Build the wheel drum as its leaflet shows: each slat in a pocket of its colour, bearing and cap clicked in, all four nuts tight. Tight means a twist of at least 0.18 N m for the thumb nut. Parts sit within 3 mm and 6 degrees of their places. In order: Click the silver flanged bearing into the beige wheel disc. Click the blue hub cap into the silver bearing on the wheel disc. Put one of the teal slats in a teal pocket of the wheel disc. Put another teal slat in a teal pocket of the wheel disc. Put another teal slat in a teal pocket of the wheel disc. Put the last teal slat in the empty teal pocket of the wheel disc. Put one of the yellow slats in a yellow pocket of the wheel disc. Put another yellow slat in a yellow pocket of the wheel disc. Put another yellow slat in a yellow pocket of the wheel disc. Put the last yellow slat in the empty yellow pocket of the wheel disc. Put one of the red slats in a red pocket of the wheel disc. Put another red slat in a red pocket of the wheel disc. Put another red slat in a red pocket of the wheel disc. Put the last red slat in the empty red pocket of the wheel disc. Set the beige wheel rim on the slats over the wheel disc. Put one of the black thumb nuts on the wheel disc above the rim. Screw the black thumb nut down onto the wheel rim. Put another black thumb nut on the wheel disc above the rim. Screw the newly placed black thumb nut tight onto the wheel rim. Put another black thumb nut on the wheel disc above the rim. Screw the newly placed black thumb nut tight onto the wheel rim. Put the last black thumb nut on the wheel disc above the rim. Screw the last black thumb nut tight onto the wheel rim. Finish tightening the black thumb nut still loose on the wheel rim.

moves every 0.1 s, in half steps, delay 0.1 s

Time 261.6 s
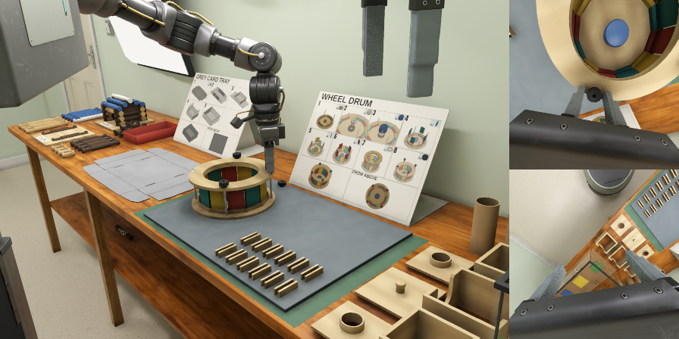C520 R535521370500600500488500599110e494435326 L502609548500600500491500600034e448517564

L500500500500488500500
L500500500500486500500
L500500500500486500500
L500498500500490500500
hold
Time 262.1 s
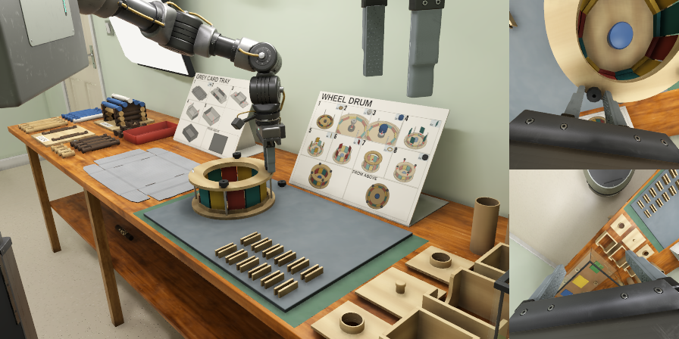C520 R535521370500600500488500599110e494435326 L502610548500600500481500598034e448517564

hold
L500500500500500500466
hold
hold
hold
L500500500500502500500
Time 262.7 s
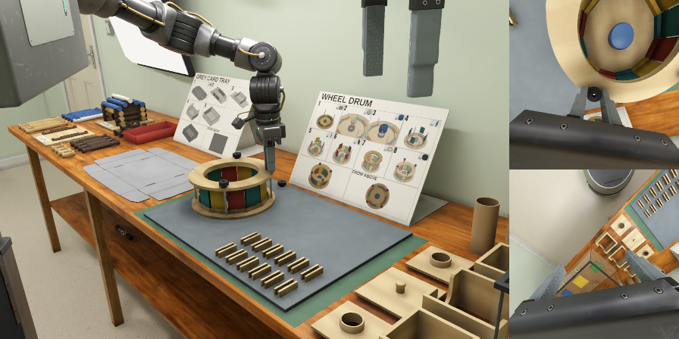C520 R535521370500600500488500599110e494435326 L502609548500600500480500598024e448517564

L500502500500512500500
L500504500500528500500
L500504500500554500500
L500504500500578500500
L500504500500590500500
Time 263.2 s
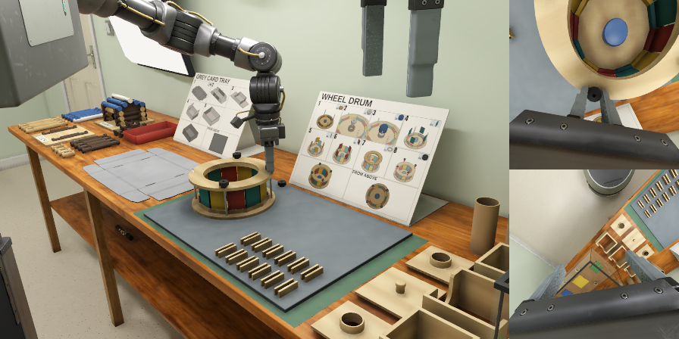C520 R535521370500600500488500599110e494435326 L502609548500600500500500600024e449517564

L500504500500588500500e510484503
L500504500500556500500
L500504500500524500500
hold
hold
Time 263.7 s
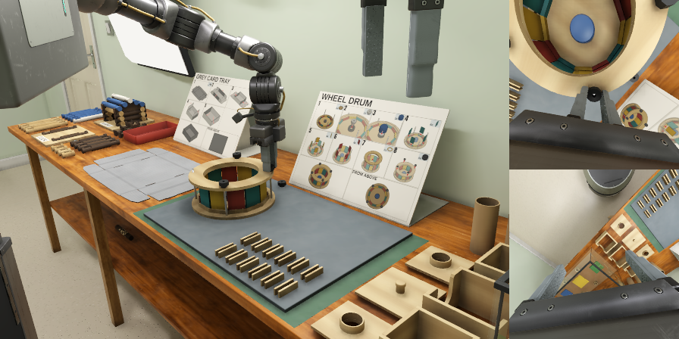C520 R535521370500600500488500599110e494435326 L502609548500600500553500585024e450514565

L500504500500502500512
hold
hold
hold
L500496500
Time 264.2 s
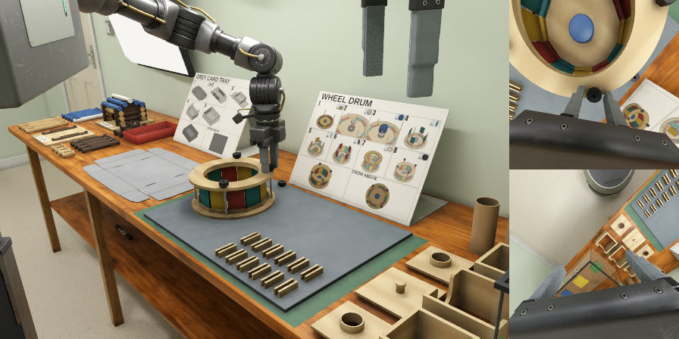C520 R535521370500600500488500599110e494435326 L502610548500600500553500585036e450514565

L499482502
L501466507500494500506
L510458531500468500500
L519460556500438500500
L525474578500414500500
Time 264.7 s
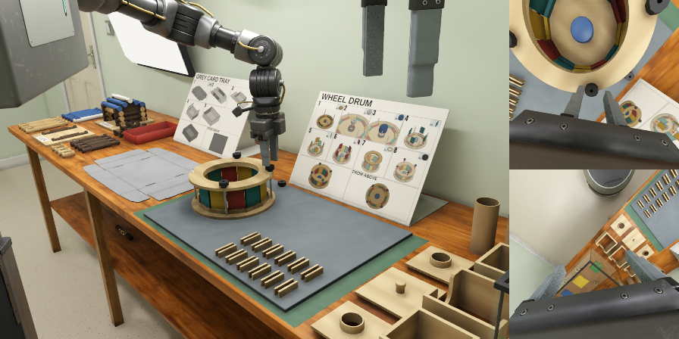C520 R535521370500600500488500599110e494435326 L503604551500600500546500589038e449511566

L528494586500406500500
L527518583500412500500
L525538571502424501500
L516560541502454501500
L506572515502482501500
